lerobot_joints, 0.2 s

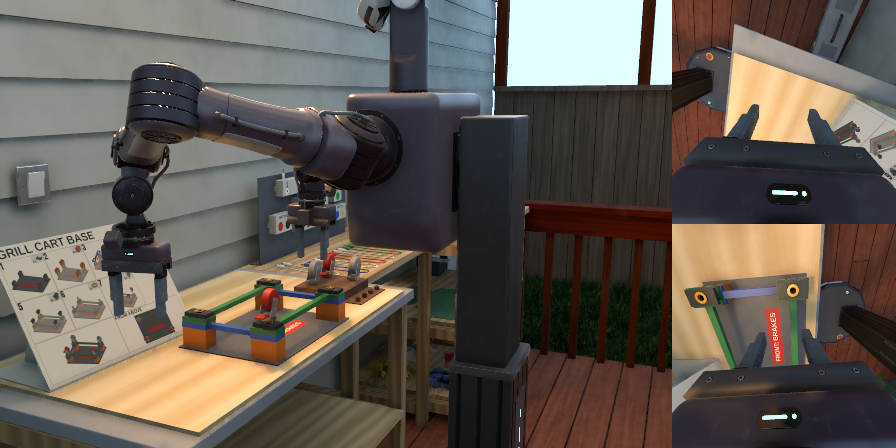R joints 120 59 -127 125 -73 6 61, 388 -250 190, 0 0 -100, -100 0 0, 52. L joints 121 59 -130 111 -73 11 61, 444 303 195, 0 -1 -100, 97 22 0, 70. Torso joints 801. Base. Camera -390 1234 564, 43 -89 -18, -90 -43 0
{"right_j1.pos": 119.9, "right_j2.pos": 59.1, "right_j3.pos": -126.7, "right_j4.pos": 124.6, "right_j5.pos": -72.9, "right_j6.pos": 6.4, "right_j7.pos": 61.4, "right_grip.pos": 47, "left_j1.pos": 121.4, "left_j2.pos": 58.6, "left_j3.pos": -129.9, "left_j4.pos": 110.7, "left_j5.pos": -72.7, "left_j6.pos": 10.5, "left_j7.pos": 61.1, "left_grip.pos": 64, "t1.pos": 800.6, "forward.pos": 0.0, "left.pos": 0.0, "turn_left.pos": 0.0}

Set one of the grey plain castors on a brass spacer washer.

{"right_j1.pos": 121.5, "right_j2.pos": 66.3, "right_j3.pos": -130.2, "right_j4.pos": 120.9, "right_j5.pos": -74.5, "right_j6.pos": 4.9, "right_j7.pos": 50.7, "right_grip.pos": 47, "left_j1.pos": 121.4, "left_j2.pos": 58.6, "left_j3.pos": -129.8, "left_j4.pos": 110.7, "left_j5.pos": -72.7, "left_j6.pos": 10.6, "left_j7.pos": 61.0, "left_grip.pos": 64, "t1.pos": 800.3, "forward.pos": -0.1, "left.pos": 0.1, "turn_left.pos": 0.0}
